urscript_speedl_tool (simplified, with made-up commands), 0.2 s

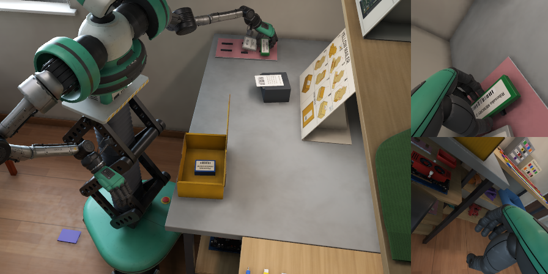R -313 1255 983, 12 98 -17, 83 -19 -52, 40, tips 15 19 124, 21 75 125, 4 75 126, -13 75 122, -27 77 109. L 286 1166 1851, 2 96 27, -100 0 7, 39, tips 15 -18 125, 21 -72 126, 4 -73 126, -13 -68 122, -27 -70 109. Base. Camera 2000, -1 70 72, 100 1 0

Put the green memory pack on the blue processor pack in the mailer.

right: speedl(in_tool([0.000, 0.000, 0.000, 0.00, 0.00, 0.00]), a=5)
right: rq_move(148)
right: set_thumb([0.000, 0.000, 0.000])
right: set_index([0.000, 0.000, 0.000])
right: set_middle([0.000, 0.000, 0.000])
right: set_ring([0.000, 0.000, 0.000])
right: set_little([0.000, 0.000, 0.000])
left: speedl(in_tool([0.000, 0.000, 0.000, 0.00, 0.00, 0.00]), a=5)
left: rq_move(196)
left: set_thumb([0.005, -0.059, -0.015])
left: set_index([-0.001, 0.032, -0.006])
left: set_middle([-0.001, 0.018, -0.008])
left: set_ring([0.000, 0.000, 0.000])
left: set_little([0.000, 0.000, 0.000])
set_base([0.000, 0.000, 0.00])
